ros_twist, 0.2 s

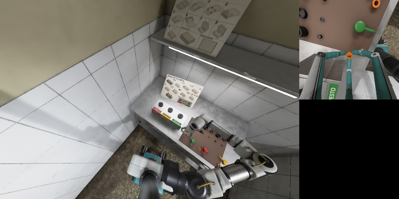R 397 -247 69, 0 0 -100, -83 55 0, 19, tips 0 -15 198, 14 8 199, -15 9 199. Base. Camera 47 11 1095, 51 17 -84, 31 -95 -1

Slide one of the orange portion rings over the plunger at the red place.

twist: {linear: {x: 0.038, y: 0.067, z: 0.216}, angular: {x: -0.03, y: -0.02, z: 0.00}}
gripper: {position: 0.004}
thumb: {thumb_x: 0.000, thumb_y: 0.000, thumb_z: 0.000}
index: {index_x: 0.000, index_y: 0.000, index_z: 0.000}
middle: {middle_x: 0.000, middle_y: 0.000, middle_z: 0.000}
cmd_vel: {linear: {x: 0.000, y: 0.000}, angular: {z: 0.00}}
